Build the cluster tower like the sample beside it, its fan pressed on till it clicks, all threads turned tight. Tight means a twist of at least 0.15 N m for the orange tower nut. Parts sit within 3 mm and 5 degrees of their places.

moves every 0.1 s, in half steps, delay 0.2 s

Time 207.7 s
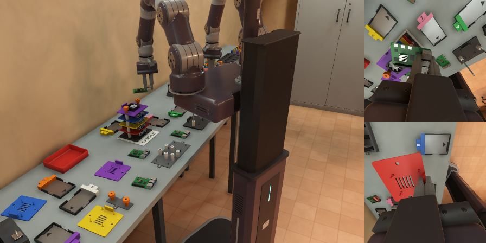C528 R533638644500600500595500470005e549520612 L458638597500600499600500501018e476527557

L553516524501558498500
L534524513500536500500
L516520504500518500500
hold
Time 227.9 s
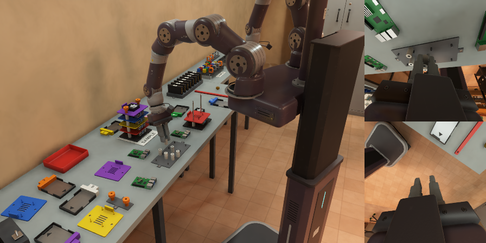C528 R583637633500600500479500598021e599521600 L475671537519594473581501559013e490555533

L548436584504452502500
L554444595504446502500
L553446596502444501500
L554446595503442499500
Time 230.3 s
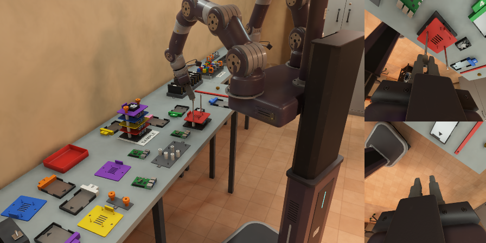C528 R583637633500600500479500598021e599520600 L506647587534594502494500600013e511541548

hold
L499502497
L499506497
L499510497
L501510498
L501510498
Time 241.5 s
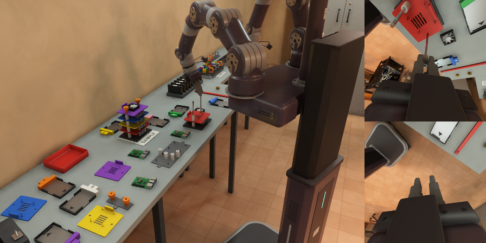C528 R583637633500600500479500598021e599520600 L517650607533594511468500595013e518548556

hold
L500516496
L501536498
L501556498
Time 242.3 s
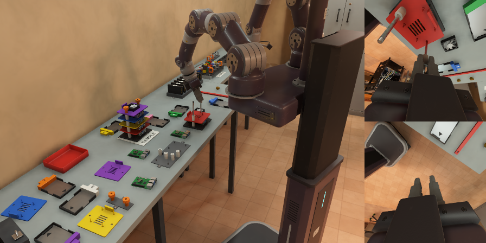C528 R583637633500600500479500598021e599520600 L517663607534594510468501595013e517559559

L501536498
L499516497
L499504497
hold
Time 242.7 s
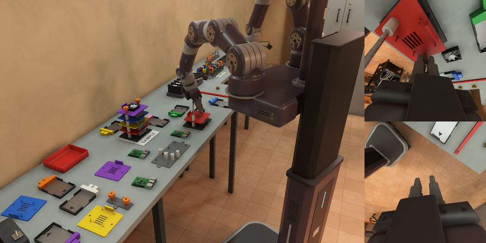C528 R583637633500600500479500598021e599520600 L517674607533594511468500595013e516567560

hold
L501498498500500500510
L501498498500500500508
hold
hold
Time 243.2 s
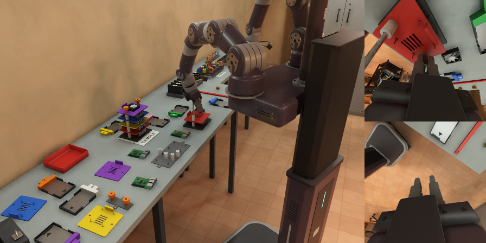C528 R583637633500600500479500598021e599520600 L517674607533594511468500595023e516567560

L500492496
L500466496
L499434497
L500402500
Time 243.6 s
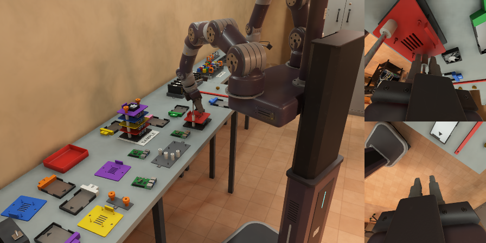C528 R583637633500600500479500598021e599520600 L517673607533594511468500595021e517564560

L499382497500504500500
L497378489503514504500
L491390479508530506500
L483428464514554512500
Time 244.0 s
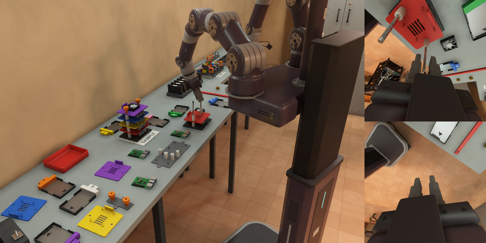C528 R583637633500600500479500598021e599520600 L517653607533594511470499595021e518546556

L478468452518574517500
L475496446519584519500
L473506445516586520500
L473508445515588519500
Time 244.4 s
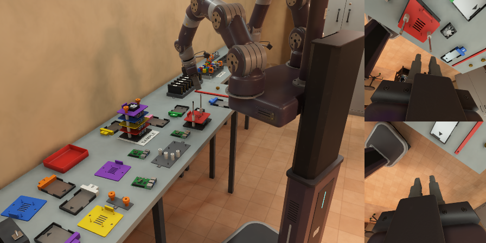C528 R583637633500600500479500598021e599521600 L513641599527596510511487599021e519536549

L475508446515588519500
L476508444513588518500
L476510444509588516500
L475516446507588517500
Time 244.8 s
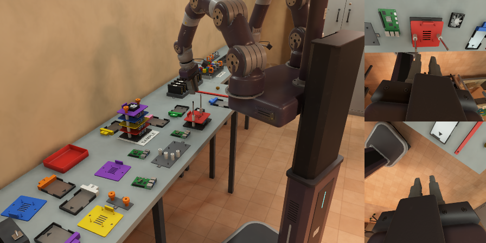C528 R583637633500600500479500598021e599521600 L508643588518598507568483571021e519533545

L473522445507588517500
L475530446505588516500
L475542446501588514500
Re500500500 L475568448500584513500e477536513
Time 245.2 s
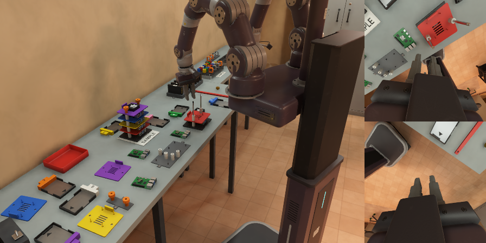C528 R583637633500600500479500598021e599521600 L502647577509600504598490516021e517532542

L480590453498574512500
L487602468500550509500
L494598486500522504500
L498580495501506503500
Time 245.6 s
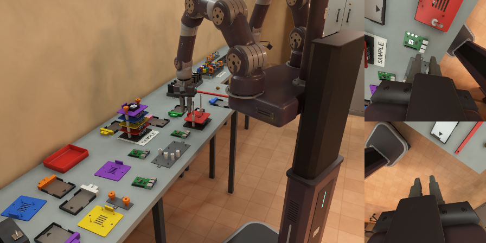C528 R583637633500600500479500598021e599521600 L498662567501600500592499461021e512543545

L501558498
L502532496
hold
L501500498
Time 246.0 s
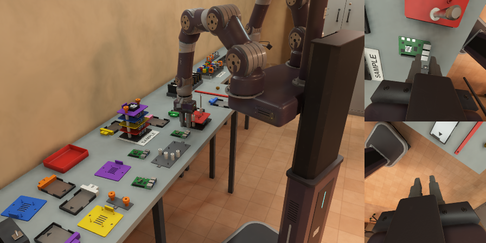C528 R583637633500600500479500598021e599520600 L497678567500600500590500455021e510555548

L501498498500500500500
L500502500500500500506
L500520500
L501540498500502500500
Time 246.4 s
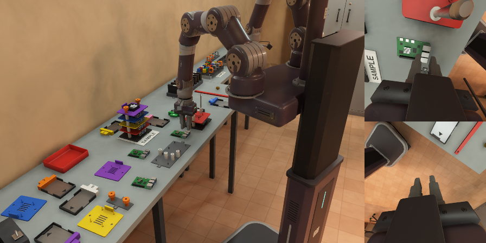C528 R583637633500600500479500598021e599521600 L497678566500600500590500456025e510555548

L501544498
L501534498
L501518498
hold
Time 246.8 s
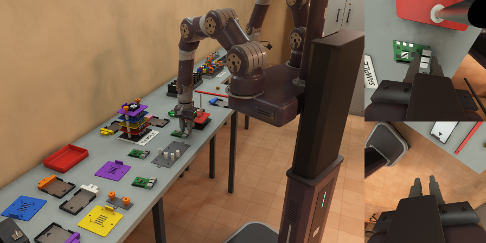C528 R583637633500600500479500598021e599521600 L497686567500600500589500455027e509563550

hold
L501498498500500500473
hold
hold
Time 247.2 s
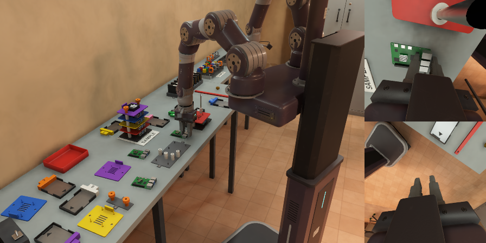C528 R583637633500600500479500598021e599521600 L497687567500600500589500455018e509564550

hold
L499494497
L499468497
L501436498
L503404499
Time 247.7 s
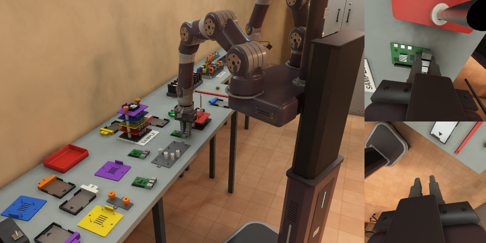C528 R583637633500600500479500598021e599521600 L497687567500600500589500455018e509561549

L504384502
L510376510
L519378519
L533390536
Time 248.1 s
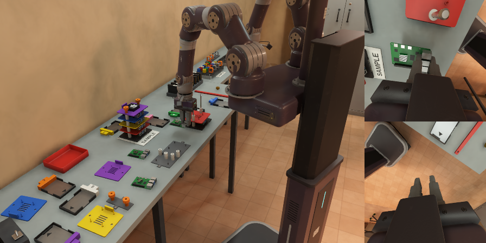C528 R583637633500600500479500598021e599521600 L498666567499600501589501455018e514542545

L548406555
L565432573
L575462585
L572490582
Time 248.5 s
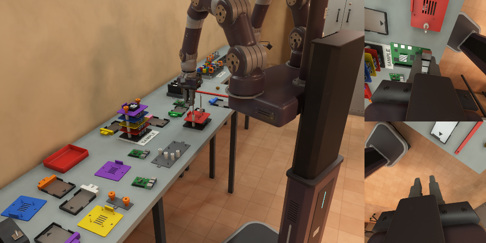C528 R583637633500600500479500598021e599521600 L505645576499600500589501455018e524529543

L563508570
L540528544
L518538517
L504528502
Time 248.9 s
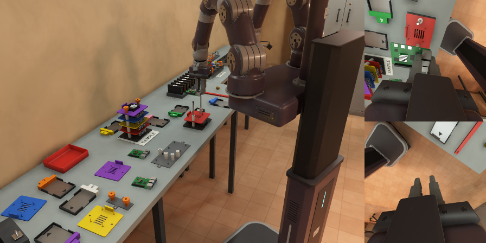C528 R583638633500600500479500598021e599521600 L519644592500600499589500455018e532533551

hold
hold
L502498496
hold
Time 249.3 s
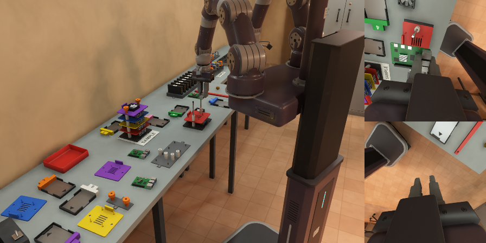C528 R583637633500600500479500598021e599520600 L520649593500600500589500455018e532536553

hold
L501516498499498502500
L504536497
L502554496499500502500
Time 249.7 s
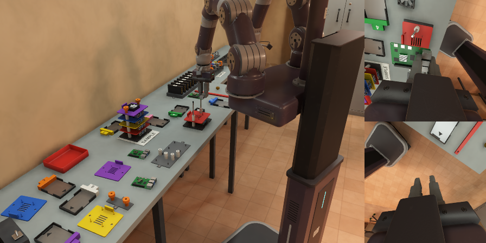C528 R583637633500600500479500598021e599521600 L520649593500600500589500455018e532537553

L501566498
L500572496
L500568496
L499554497
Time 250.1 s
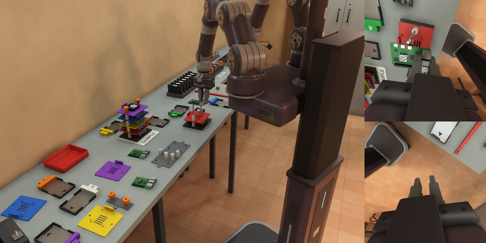C528 R583637633500600500479500598021e599521600 L520662593499600498589500455018e531547558

L499536497
L499516497502500501500
hold
hold
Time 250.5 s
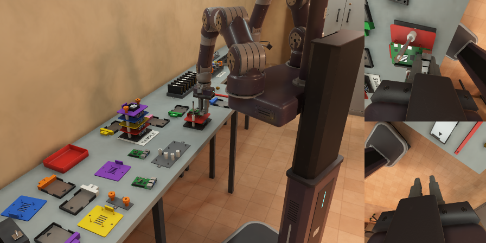C528 R583637633500600500479500598021e599520600 L520672593499600499589500455018e530555560

hold
L500500496
L500502496503500499500
L499506497
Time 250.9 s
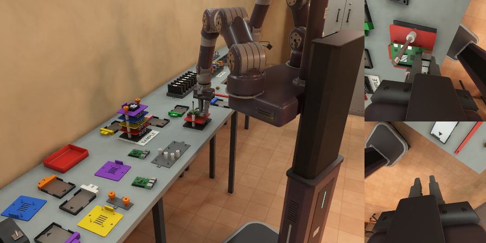C528 R583637633500600500479500598021e599521600 L520672593499600499589501455018e530555560

L499508497
L501510498
L501510498
L499508497
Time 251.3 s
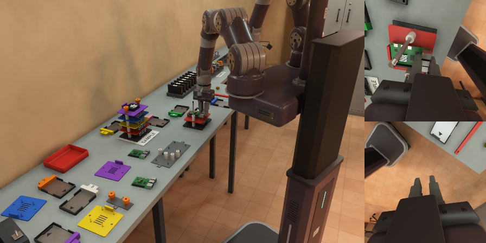C528 R583637633500600500479500598021e599521600 L520674593499600500590501455018e530556560

L499508497
hold
L499498497
hold
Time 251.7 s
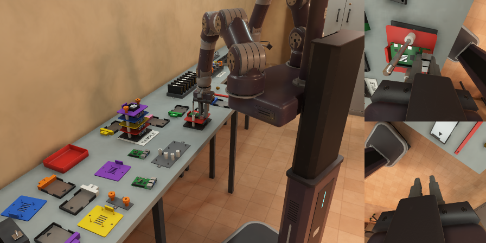C528 R583637633500600500479500598021e599520600 L520676593499600500589501455018e530558560

hold
L501498498
hold
hold
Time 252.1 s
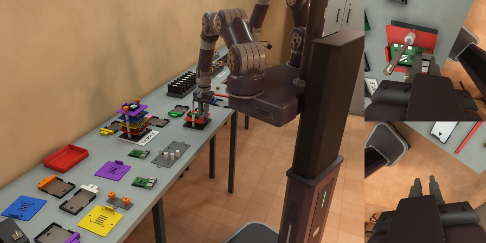C528 R583637633500600500479500598021e599521600 L520676593499600500590501455018e530557560

L499498497500500500510
L499498497500500500508
hold
hold
hold
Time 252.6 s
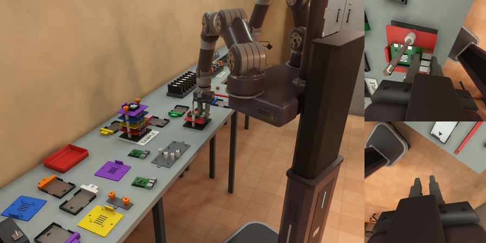C528 R583637633500600500479500598021e599521600 L520676593499600500590501455026e530558560

L501480498
L501448498
L500414496
L500388496
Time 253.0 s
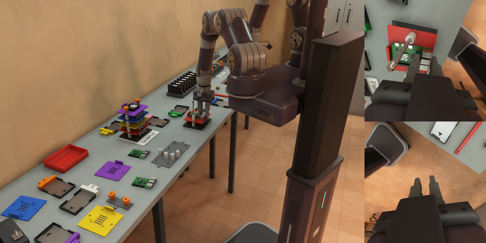C528 R583638633500600500479500598021e599521600 L520671593499600500590501455026e530553559

L496378491500498500500
L488378480500494500500
L470414450498486499500
L449464416498476499500
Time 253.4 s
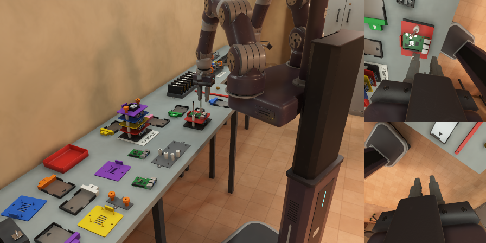C528 R583637633500600500479500598021e599521600 L519648591499600501590502457026e532534551

L437504394498468499500
L433518387498466499500
L433522387498466499500
L433522387500466500500
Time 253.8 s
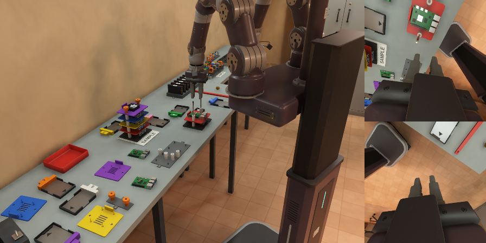C528 R583637633500600500479500598021e599521600 L508645572500600501597501476026e524527541

L434522385499466502500
L433520387499466502500
L435520388499466502500
L433522387499466502500
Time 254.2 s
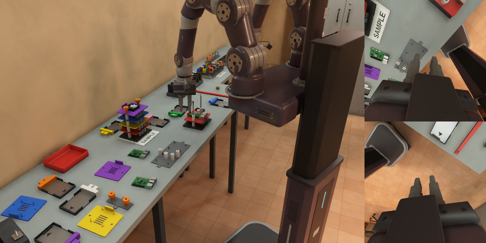C528 R583637633500600500479500598021e599521600 L494650550500600501600500499026e512528530

L435522388497466501500
L433522387498466499500
L435522388497466501500
L433522387499466502500
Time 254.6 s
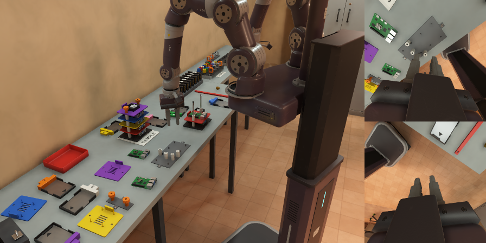C528 R583637633500600500479500598021e599521600 L481655527500600501597499523026e500531516

L433522387499466502500
L431522386499466502500
L434522390497466501500
L432524389497466501500
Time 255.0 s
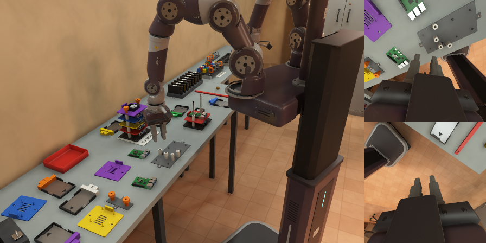C528 R583637633500600500479500598021e599521600 L467659504500600502589499546026e490536500

L435524388497466501500
L433522387497466501500
L433522387497466501500
L433522387497466501500
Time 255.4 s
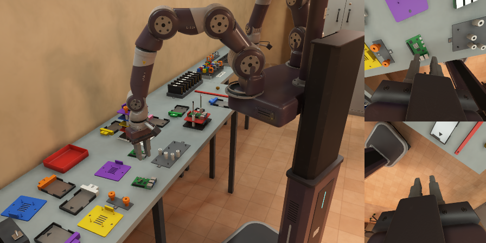C528 R583637633500600500479500598021e599521600 L453664481501600501575499566026e484544484

L433522387497464501500
L434522390499466502500
L439526397499468502500
L446530405496472503500
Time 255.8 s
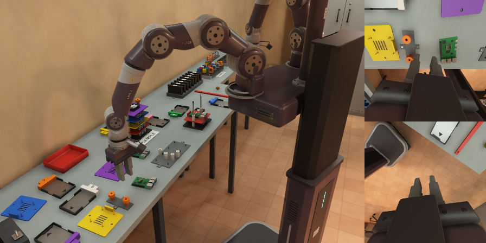C528 R582637632500600500479500598021e599521600 L440669459501600501557498582026e480556470

L462536432496478503500
L481542463
L494534486499496502500
L500516496
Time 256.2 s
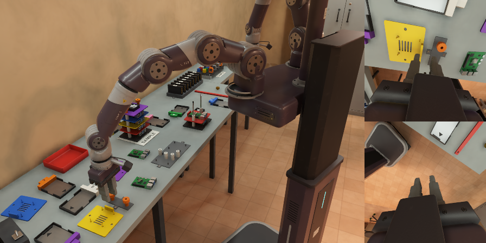C528 R582637632500600500479500598021e599521600 L431676444501600501544499590026e478571462

hold
hold
hold
hold
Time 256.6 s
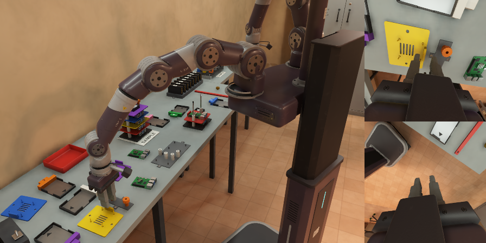C528 R583637632500600500479500598021e599521601 L431679444500600500544500590026e478573462

hold
L504498502
hold
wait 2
L505516496500500500488
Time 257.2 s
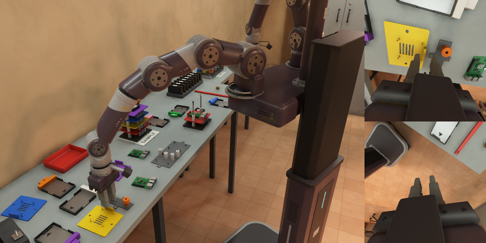C528 R582637632500600500479500598021e599521600 L431679444500600500544500590026e478573462

L506536492
L506540494
L504530497
L503516499
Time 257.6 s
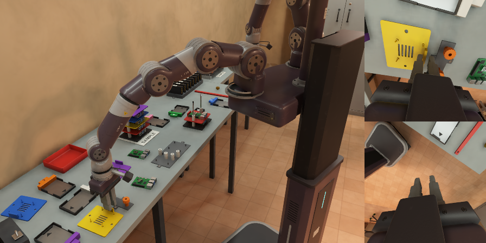C528 R582637632500600500479500598021e599521600 L432685443501600500544499590014e478579462

hold
hold
hold
L502498501500500500486
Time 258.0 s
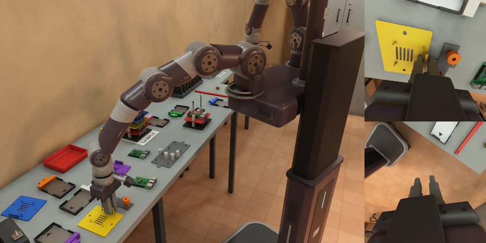C528 R583637633500600500479500598021e599521601 L432687443500600500544500590014e478581462

hold
hold
hold
L504492500
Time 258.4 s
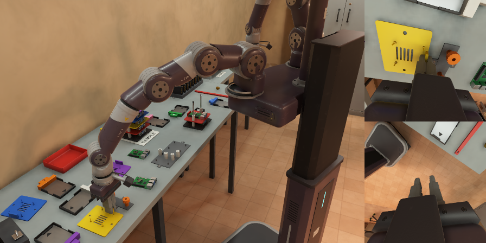C528 R582637632500600500479500598021e599521600 L432687443500600500544500590004e478582462

L504464500
L504434505499498502500
L515414531499490502500
L531414564500482500500
L545434594501474498500
